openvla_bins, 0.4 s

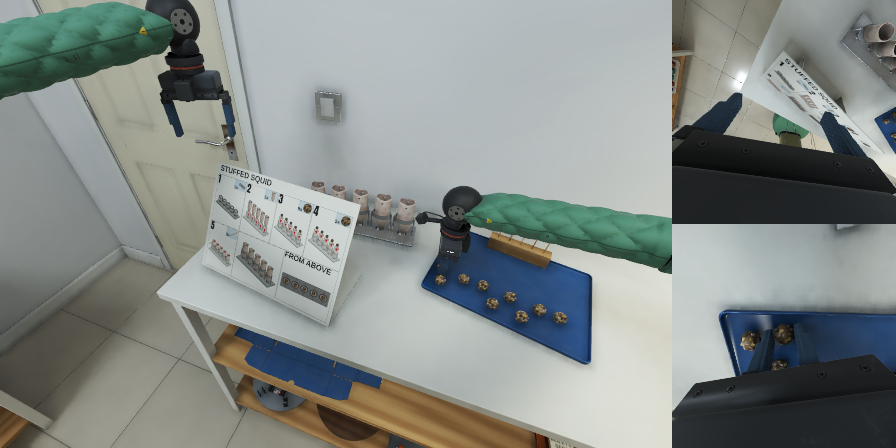R 296 117 821, 0 78 63, 34 -59 73, 28. L -298 -213 673, 0 78 63, 100 0 0, 110. Base. Camera 636, 0 -77 -63

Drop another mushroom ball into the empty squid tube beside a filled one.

128 128 128 128 128 128 59 128 128 128 128 128 128 255 128 128 128
